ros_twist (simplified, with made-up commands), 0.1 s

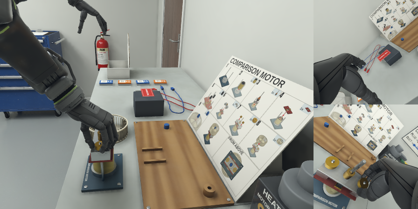R 438 -107 968, 0 -1 -100, 99 -12 0, 22, tips 13 20 104, 18 55 106, 3 54 106, -10 47 102, -24 49 91. L 384 421 1169, 0 0 -100, -100 0 0, 81, tips 13 10 103, 18 -89 104, 3 -90 105, -11 -90 102, -24 -88 86. Base. Camera 487 -562 1266, 16 90 -40, 99 -16 4

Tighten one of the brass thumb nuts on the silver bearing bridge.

right_twist: {linear: {x: 0.000, y: 0.000, z: 0.000}, angular: {x: 0.00, y: 0.00, z: 0.00}}
right_gripper: {position: 0.004}
right_thumb: {thumb_x: 0.010, thumb_y: 0.150, thumb_z: -0.050}
right_index: {index_x: -0.009, index_y: -0.080, index_z: -0.020}
right_middle: {middle_x: 0.000, middle_y: -0.040, middle_z: -0.010}
right_ring: {ring_x: 0.000, ring_y: 0.000, ring_z: 0.000}
right_little: {little_x: 0.000, little_y: 0.000, little_z: 0.000}
left_twist: {linear: {x: 0.000, y: 0.000, z: 0.000}, angular: {x: 0.00, y: 0.00, z: 0.00}}
left_gripper: {position: 0.081}
left_thumb: {thumb_x: 0.000, thumb_y: 0.000, thumb_z: 0.000}
left_index: {index_x: 0.000, index_y: 0.000, index_z: 0.000}
left_middle: {middle_x: 0.000, middle_y: 0.000, middle_z: 0.000}
left_ring: {ring_x: 0.000, ring_y: 0.000, ring_z: 0.000}
left_little: {little_x: 0.000, little_y: 0.000, little_z: 0.000}
cmd_vel: {linear: {x: 0.000, y: 0.000}, angular: {z: 0.00}}
